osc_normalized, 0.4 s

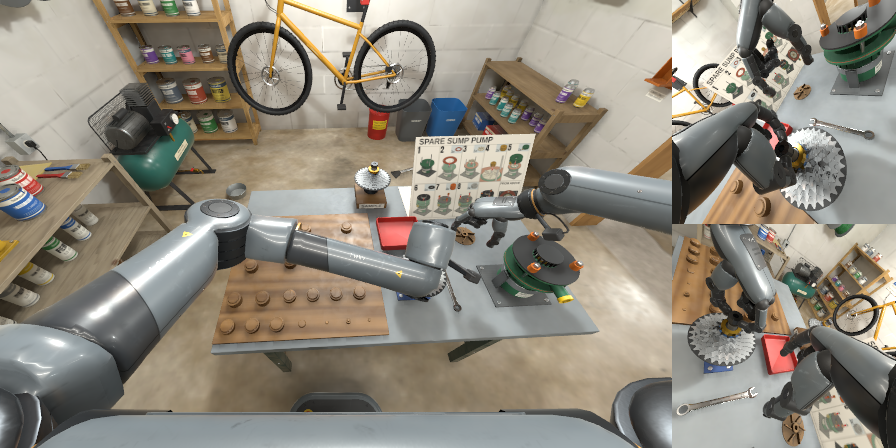R 504 -357 208, 0 -1 -100, 61 80 -1, 50, tips 16 1 124, 28 91 125, 6 44 75, -13 40 66. L 448 -234 170, 1 0 -100, -85 53 0, 10, tips 18 -27 108, 25 -63 109, 6 -45 63, -14 -43 56. Base. Head 0 50. Camera 127 0 706, 64 0 -77, 0 -100 0

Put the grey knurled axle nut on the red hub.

[0.000, 0.000, 0.000, 0.000, 0.000, 0.000, -0.04, 0.000, 0.000, 0.000, 0.000, 0.000, 0.000, 0.000, 0.000, 0.000, 0.000, 0.000, 0.000, 0.005, -0.002, -0.018, 0.000, 0.000, 0.000, 1.00, 0.000, 0.000, 0.000, 0.000, 0.000, 0.000, 0.000, 0.000, 0.000, 0.000, 0.000, 0.000, 0.000, 0.000, 0.000, 0.000, 0.000]
